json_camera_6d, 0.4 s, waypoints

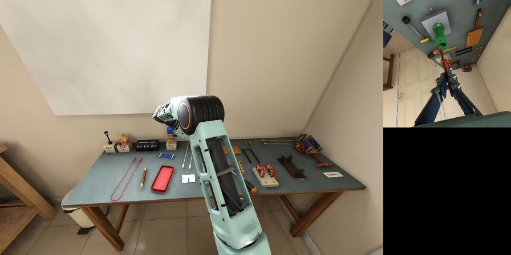R 88 74 695, 84 48 26, 4 -53 85, 5. Base. Camera 666, 0 -86 -51
{"arm": {"position": [0.088, 0.074, 0.695], "rotation": [-0.545, 0.701, 0.459, 0.040, -0.525, 0.850], "gripper": 0.005}, "base": [0.000, 0.000, 0.000]}

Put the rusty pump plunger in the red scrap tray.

{"arm": {"position": [0.015, 0.109, 0.686], "rotation": [-0.722, 0.272, 0.636, 0.474, -0.474, 0.742], "gripper": 0.000}, "base": [0.000, 0.000, 0.000]}
